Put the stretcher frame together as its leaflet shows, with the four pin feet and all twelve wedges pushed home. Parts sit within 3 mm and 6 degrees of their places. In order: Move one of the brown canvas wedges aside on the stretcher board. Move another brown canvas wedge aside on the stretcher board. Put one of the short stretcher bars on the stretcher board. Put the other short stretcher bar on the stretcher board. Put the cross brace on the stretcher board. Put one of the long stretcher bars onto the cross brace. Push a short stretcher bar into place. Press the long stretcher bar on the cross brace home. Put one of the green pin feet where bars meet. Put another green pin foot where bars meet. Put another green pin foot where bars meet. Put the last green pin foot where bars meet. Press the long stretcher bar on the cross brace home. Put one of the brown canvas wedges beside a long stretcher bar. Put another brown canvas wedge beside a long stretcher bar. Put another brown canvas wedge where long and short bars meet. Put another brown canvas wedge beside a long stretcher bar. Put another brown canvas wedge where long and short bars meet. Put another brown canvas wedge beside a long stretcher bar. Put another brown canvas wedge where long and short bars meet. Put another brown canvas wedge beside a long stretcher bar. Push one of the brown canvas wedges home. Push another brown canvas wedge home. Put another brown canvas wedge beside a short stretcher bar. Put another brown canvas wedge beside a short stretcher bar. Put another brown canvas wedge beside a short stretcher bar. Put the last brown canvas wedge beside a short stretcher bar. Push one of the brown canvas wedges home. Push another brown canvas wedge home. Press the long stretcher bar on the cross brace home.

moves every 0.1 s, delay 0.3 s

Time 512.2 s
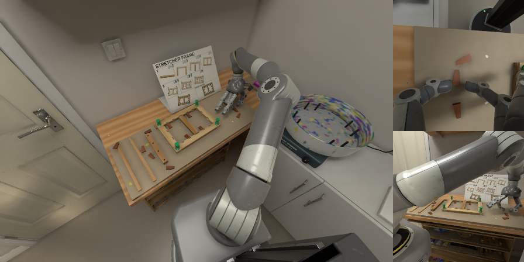C551 R562664428507596473418490443025t500475658i530624657m500523660r470624657e568581350

R500503500
R500506500500501500500e504506501
R500511500
R500513500500501500500
R500510500
R500505500
hold
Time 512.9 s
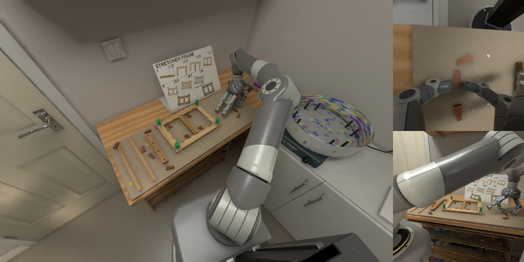C551 R562666428508596473418491444025t500475658i530624657m500523660r470624657e569582350

hold
Rt500505500m500495500
Rt500506500
Rm500495500
Rt500504500m500495500
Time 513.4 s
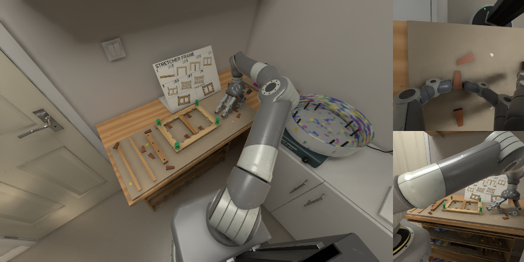C551 R562669428507596473417490444024t500475658i530624657m500522660r470624657e569584350

Rt500503500m500495500
Rt500503500m500495500
Rt500500498i500499501m500497498r500499501
Rt500501498i500494505m500496497r500494505
Rt500503498i500493506m500494497r500493506
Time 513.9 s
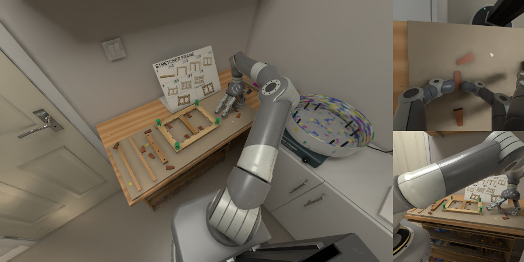C551 R562669428507596473417491444012t500481659i530624657m500516661r470624657e569583350

Ri500492506m500495498r500492506
Ri500492506r500492506
Ri500493505r500493505
Ri500494504r500494504
hold
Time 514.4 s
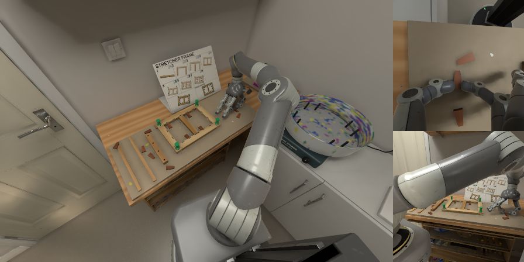C551 R562669428507596473417491444012t500480659i530616664m500515661r470616664e569584350

R499498499
R497494498
R493484495i500499501r500498501
R489474492501500501500
R485468490
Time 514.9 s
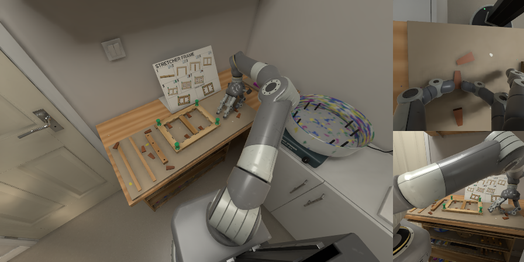C551 R561669427507596473417490444012t500480659i530609668m500515661r470610668e569583350

R482466487501500501500e500478486
R476473484502500502500
R471481479502500502500
R464489474502500502500
R459496472502500503500e507483482
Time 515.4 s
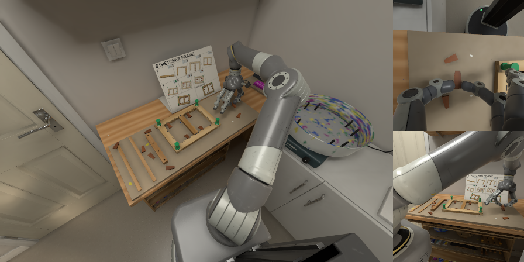C551 R554653422506597475418491444012t500480659i530608669m500515661r470608669e569573344

R458499470502500503500e508487484
R458499470502500504500
R456499470503500504500
R456500470503500503500
R457500470502499503500e501492490
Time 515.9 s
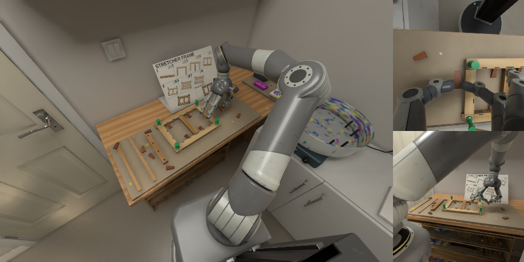C551 R533650407502598480418490443012t500480659i530608669m500515661r470608669e572563334

R457500471502499504500e502495492
R457500470503500504500e500494493
R457499470503500504500e498494494
R457500471502500504500e496495497
R459502472502499503500e495496500
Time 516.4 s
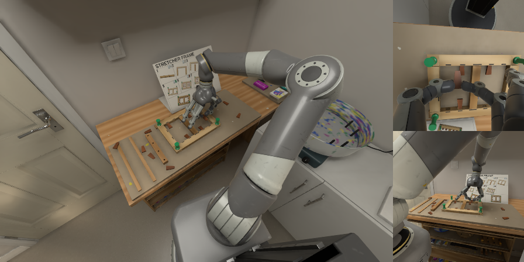C551 R506650389497599486419490442012t500480659i530608669m500515661r470608669e572555327

R463508474502499503500
R468515478502500503500
R474521483502500503500
R480524487
R486521491501500502500
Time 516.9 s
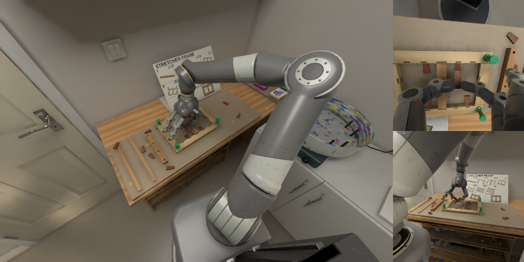C551 R485653374493599491420489441012t500480659i530608669m500515661r470608669e568553328

R491515494
R496508497
hold
hold
R500500500
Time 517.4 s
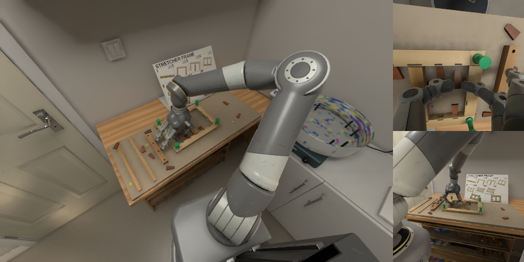C551 R478663369490599493420488441012t500480659i530608669m500515661r470608669e565556332

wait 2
R500502499
R501504497
R503505496
R504505495
R504504495
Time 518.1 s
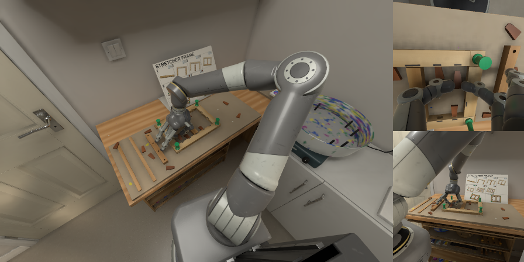C551 R478663369490599493420488441012t500480659i530608669m500515661r470608669e565556332

R504502495
R503501496
R502501497
R501501498500499500500
hold
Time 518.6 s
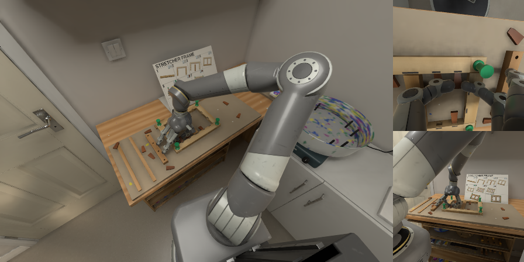C551 R480666366490599493420488441012t500480659i530608669m500515661r470608669e567556331

hold
R501499500t500502499m500496497
Rt500501500m500498499
R500498500t500499500m500501500
R500498500t500497500m500502500
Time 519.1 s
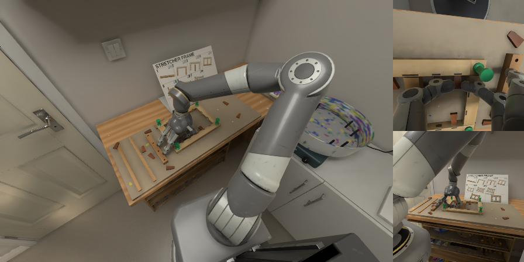C551 R480666366490599493421488440012t500480659i530608669m500515661r470608669e567556330

R501497501500501500500t500496500m500504500
R503494502t500495500i500507495m500507500r500507496e505501497
R508487504500503501500i500511492r500511492
R513479507501505501500t500498499i500512491m500503499r500512491
R519474510502507501500i500509493r500509493
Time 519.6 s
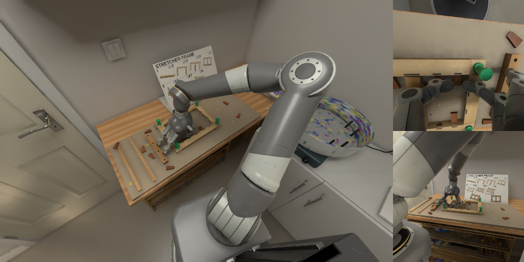C551 R481665366490599493420488441016t500478659i530608669m500517661r470608669e567555330

R524473512502509501500i500506495r500506495
R532480517502513501500r500503497
R540488521503516501500i500502498r500502498
R545495524503518501500e518499477
R549499526504519500500e517500479
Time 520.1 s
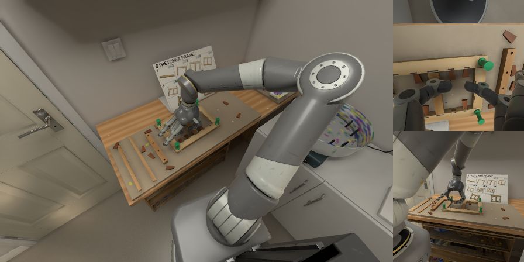C551 R491652371487599497413487451024t500475658i530623658m500522660r470623658e576550317

R550501527505519500500
R549500526505519500500
R549500526505519499500
R550500527505520499500
R550500527505520499500e505500492
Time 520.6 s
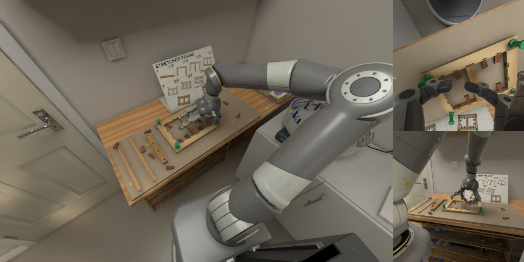C551 R514651384486599508403488480024t500475658i530624657m500522660r470624657e583550307

R549500526504519499500e504501496
R548502526504519498500e501501499
R544504525505518497500
R538510521504515498500
R531516517503513498500
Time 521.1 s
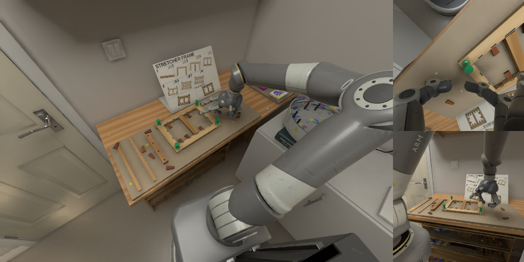C551 R541651399492598520402488516024t500475658i530624657m500522660r470624657e586550301

R524522514503510498500
R517524510502507498500
R512520506502505499500e504508509
R507513505501503499500e504506506
R504507502
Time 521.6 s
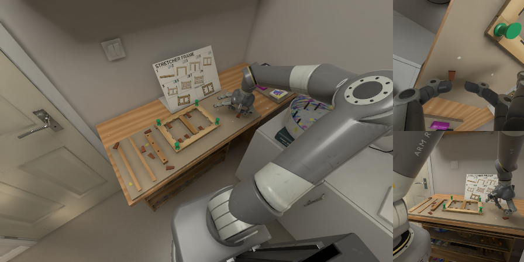C551 R562659411502596527410490543024t500475658i530624657m500522660r470624657e587553306

hold
hold
hold
hold
R499503500
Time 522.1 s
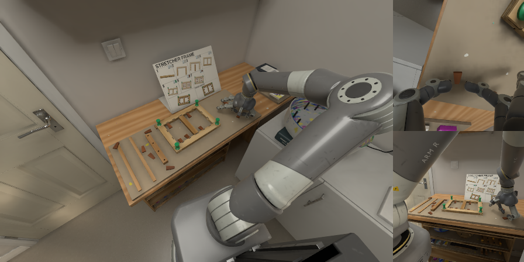C551 R565664413504596527412490547024t500475658i530624657m500522660r470624657e588555308

R499506500
R499510500
R500513500501500500500
R500510500
R500504500
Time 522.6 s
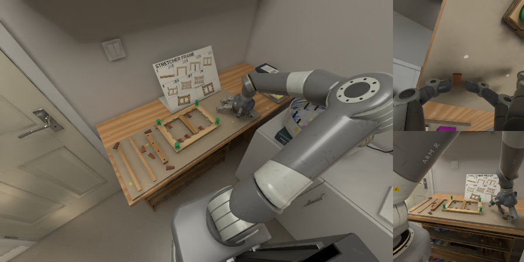C551 R565666413504596528412490547024t500475658i530624657m500522660r470624657e588556309

hold
hold
R500500500t500505500m500495500
hold
Rm500495500
Rt500503500m500495500
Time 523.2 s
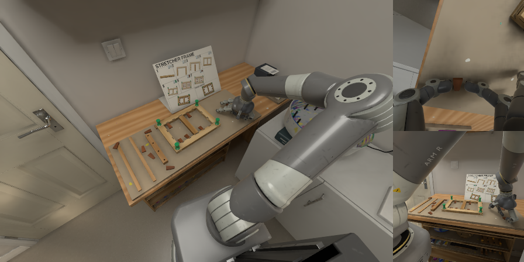C551 R565669413504596528412490547022t500476658i530624657m500521660r470624657e589557310

Rt500503500m500495500
Rt500503500m500495500
Rt500500499i500499501m500498498r500499501
Rt500501498i500494505m500497497r500495504
Ri500493506r500493506
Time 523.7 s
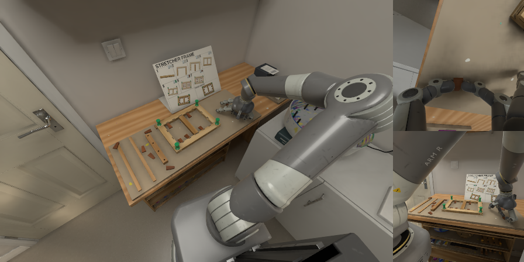C551 R565669413504596528412490546012t500480658i530624657m500516661r470624657e589557310

Rt500503499i500492506m500496499r500493506
Ri500492506r500493505
Ri500492506r500492506
Ri500493505r500493505
R499499499
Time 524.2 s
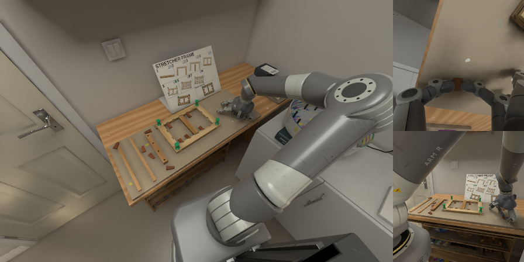C551 R565669413504596528412490546012t500480658i530615664m500515660r470616664e589557310

R498498499499502500500
R493492498499507500500
R487484497499514501500m500495498r500498501
R481476495498519502500
R477471494497524502500e477483500
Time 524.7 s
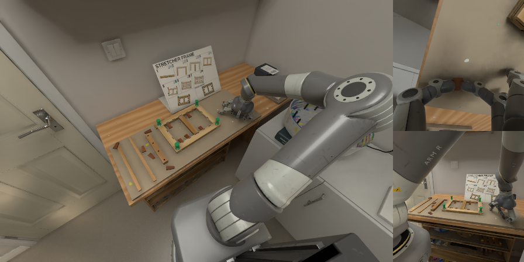C551 R564668412505596527414490551012t500480658i530609669m500515661r470609669e587555310

R474471494497527503500
R472473493497529504500
R470479492498532504500
R467488491498536505500
R464495490499538506500e479494509
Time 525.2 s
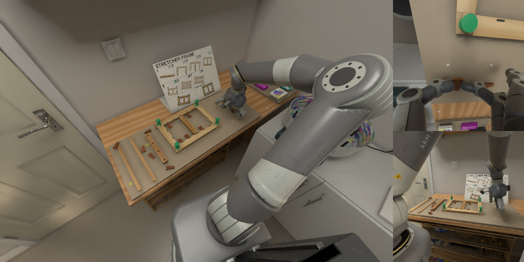C551 R553655409511597521442489581012t500480658i530609669m500515661r470608669e577547310

R463498489500540506500e482496509
R463499489500541506500
R462501489501541506500
R465505490502538505500
R471511491503533504500e487499506
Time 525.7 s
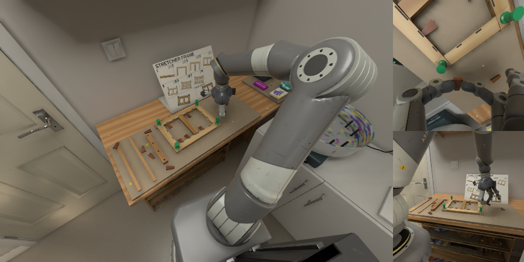C551 R532650403512599510519488597012t500480658i530609669m500515661r470608669e561541314

R477518493503526504500e493502509
R483524495502519503500e495505511
R488523496502513502500e496506511
R492518497501508501500
R496510499501504500500
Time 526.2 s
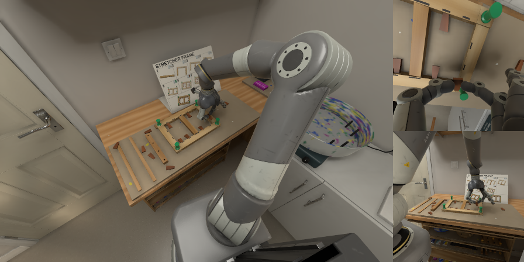C551 R518656399510599508568488572012t500480658i530609669m500515661r470608669e555541317

R499505500
hold
R500500499
hold
hold
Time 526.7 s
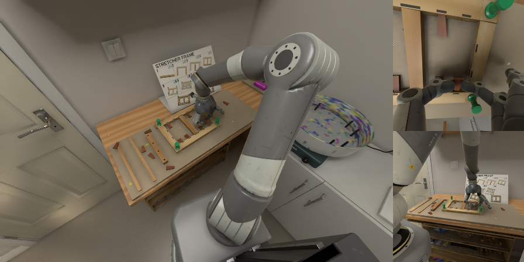C551 R515663398510599508575487564012t500480658i530609669m500515661r470608669e553542321

hold
R501502499
R502504498
R503506497500501501500
R503506496
R503504495
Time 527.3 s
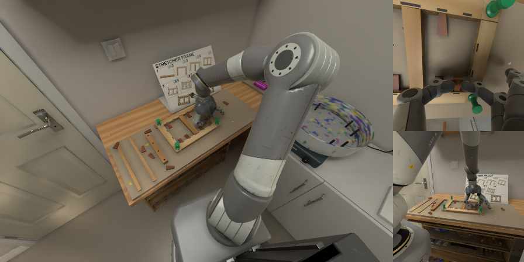C551 R515664397510599508575487565012t500480658i530609669m500515661r470608669e553542321

R503502495
R503502496
R503501497
hold
hold
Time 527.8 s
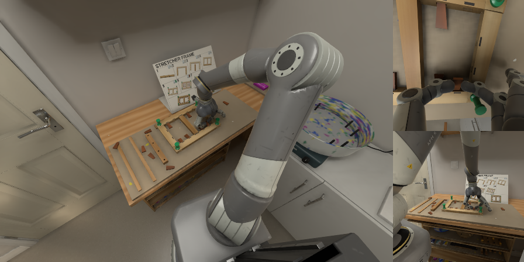C551 R517666395509599508576488564012t500480658i530609669m500515661r470608669e554542320

hold
Rt500501499m500497498
R500499499t500500499m500499500
Rt500498500m500502500
R501498500t500497500m500503500
R502497502t500494500i500503498m500508500r500503498
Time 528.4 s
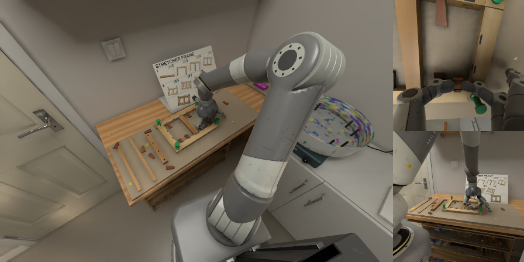C551 R517666394509599508576488564012t500480658i530609669m500515661r470608669e554542320

R503496505t500496500i500509494r500510493
R509493513501499501500t500498500i500512491m500504499r500512491
R516490522503498503500i500511492r500511492
R524491532504498504500i500507494r500508494e520509503
R530494540505497505500i500504496r500505496e526515509
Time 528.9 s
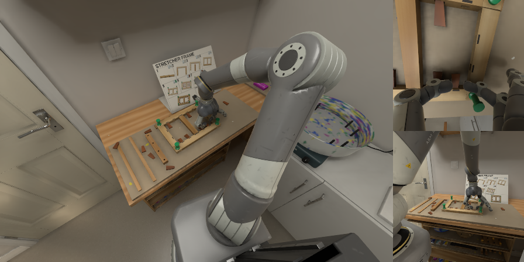C551 R518664396509599508576488564024t500475658i530614665m500522661r470614665e555542319

R534499545505497506500i500503498e527519512
R535500546505497506500e526523513
R534500546506497505500r500501499e525526514
R534501546506497505500
R531503542505498505500
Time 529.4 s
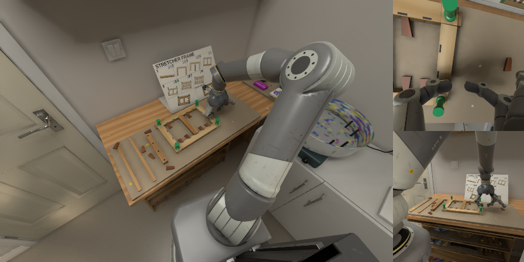C551 R531662414500599515574489567024t500475658i530623658m500522660r470624658e565548322

R526505536505498505500
R518505525504498503500
R511504515503499502500
R504502507
R502501503
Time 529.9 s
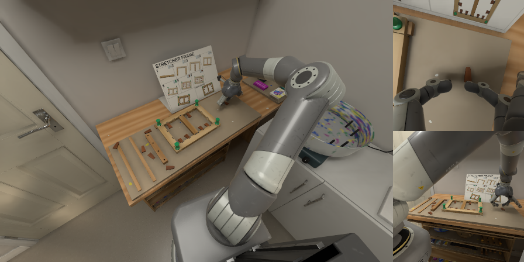C551 R548662437490597523571491570024t500475658i530625657m500522660r470625657e577563331

hold
hold
hold
R500503500
R499506500
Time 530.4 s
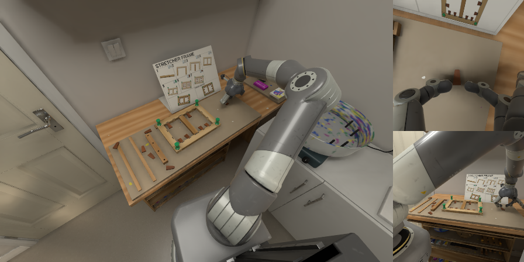C551 R551664442488596525571491570024t500475658i530625657m500522660r470625657e578566333

R499511500
R499513500500501500500e504506503
R500509500
R500504500
hold
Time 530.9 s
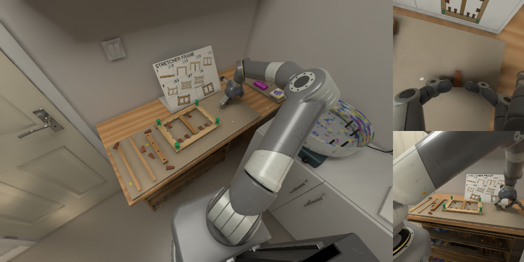C551 R551667442488596525571491570024t500475658i530625657m500522660r470625657e579567333

hold
hold
Rt500505500m500495500
R500500500
Rt500505500m500495500
Rt500504500m500495500
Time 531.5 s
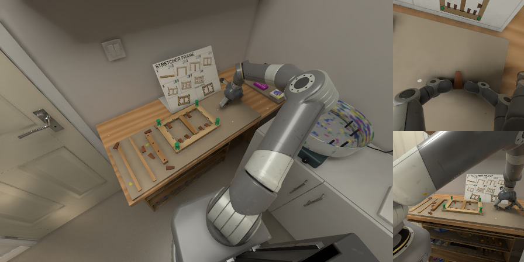C551 R551669442488596525571491570024t500475658i530625657m500522660r470625657e580569334

Rt500503500m500495500
Rt500503500m500495500
Rt500500499i500499501m500498498r500499501
Rt500501498i500494505m500497497r500494506
Rt500503498i500493506m500495497r500493506
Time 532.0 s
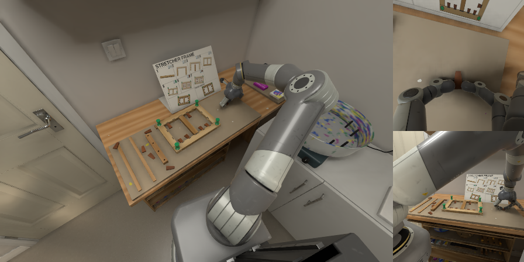C551 R551669442488596525571491570012t500481659i530625657m500516661r470625657e580569334

Ri500492506r500492506
Ri500492506r500494505
Ri500493505r500493505
Ri500493504
R499499499i500495503r500498501
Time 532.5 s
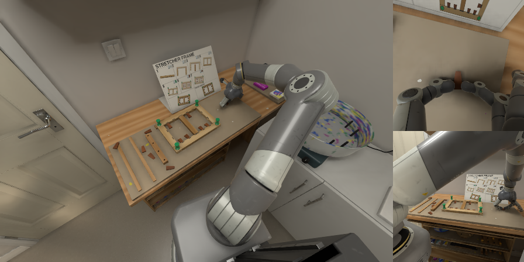C551 R551669442488596525571491570012t500480658i530615665m500515660r470616664e580569334

R497498498r500498501
R491494496499500499500r500497502
R484488492498501498500
R476482489498502497500
R470479486498502496500
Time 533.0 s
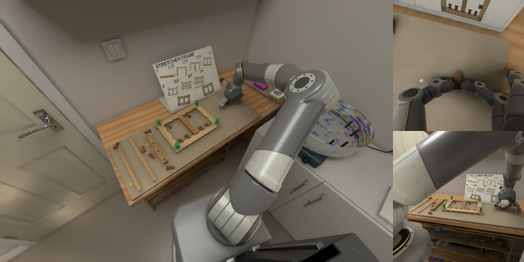C551 R550669441488596525571491570012t500480658i530608669m500515660r470610668e579568334

R466482484496503495500e476481497
R462487482495503495500
R458492481495503496500
R456496479495503495500
R455499479495503495500e471492506
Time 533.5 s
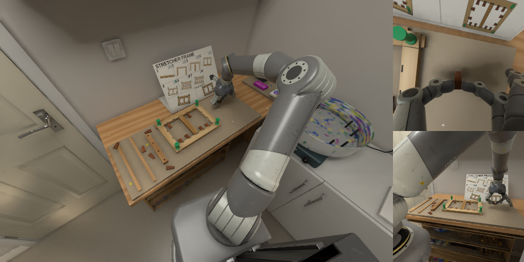C551 R533659433497598520574489567012t500480658i530608669m500515660r470608670e566557332

R455501479495503495500e473496507
R459504481495503495500e474498509
R466508484496502496500e478501510
R475511488497501497500
R485510492498501498500
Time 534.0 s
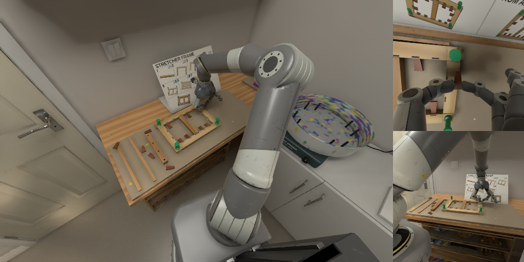C551 R509659421507599511577487563012t500480658i530608669m500515660r470608670e551552335

R491507496
R496503498
R499501499
R500500500
hold
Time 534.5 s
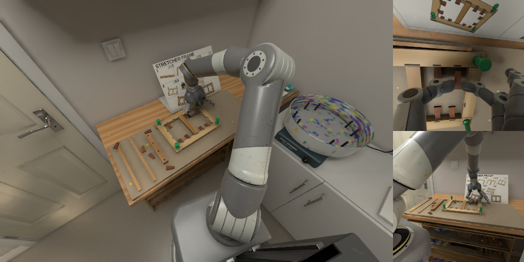C551 R501663417510599508577487562012t500480658i530608669m500515660r470608670e545553338

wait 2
R499502501
R498504502499499500500
R498505504
R497505505500499500500
R496504505
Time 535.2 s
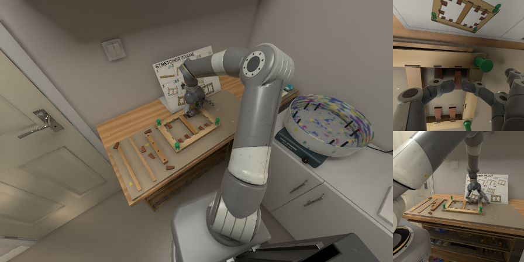C551 R500664418510599508577487563012t500480658i530608669m500515660r470608670e545554339

R496502505
R496501504
R498501503
hold
hold
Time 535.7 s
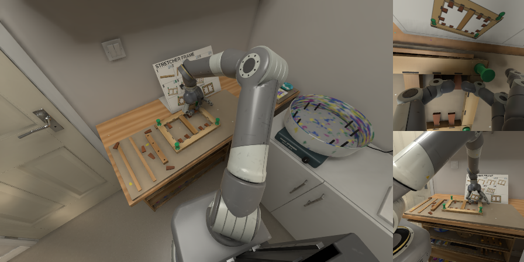C551 R499666420510599508576488563012t500480658i530608669m500515660r470608670e544557341

R499500500
hold
hold
hold
hold
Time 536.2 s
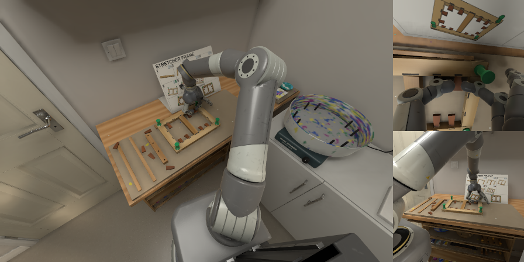C551 R498666421510599508576487563011t500481658i530608669m500515660r470608670e543557342

hold
R500499500t500502499m500496498
Rt500501499m500498499
R500498500t500499500m500501500
Rt500498500m500502500
R500498497t500496500m500504500
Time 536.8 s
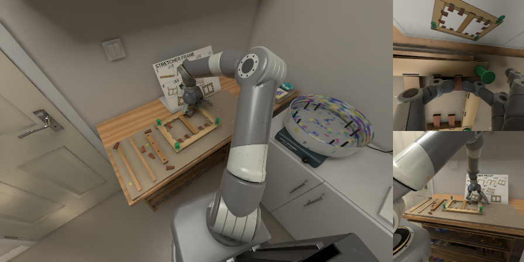C551 R498666421510599508576487563011t500481658i530608669m500515660r470608670e543557342

R498498493500501501500t500495500i500507496m500507500r500507495
R495495485501503501500i500511492r500511492
R492492476501504501500i500512491r500513491e502486484
R486490469501506501500i500509493r500510493e500483481
R480490465502508501500i500506495r500506495e495481480
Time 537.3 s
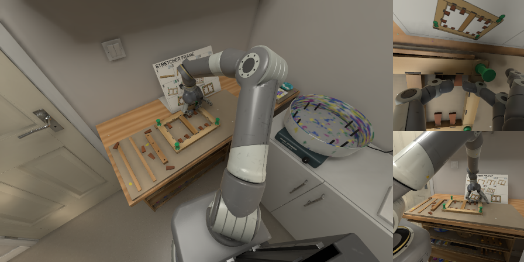C551 R498665419509599508577488563019t500477658i530610668m500519660r470609669e544556341

R470493465502509502500
R461497466502510502500r500502498
R455499468502511502500i500504496
R452500469502511502500e477494495
R452500469503511502500i500505496e477496497
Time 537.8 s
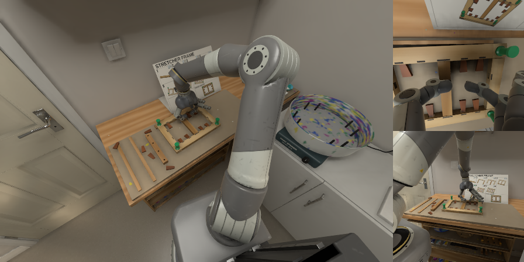C551 R486661401508599511586488550024t500475658i530621660m500523660r470622660e539545330

R452500469503511502500e475496496
R451500468503511502500i500502498e472497496
R451500468503511502500r500503497e471499497
R452500469504512502500e470501498
R452500469504512501500e469504498
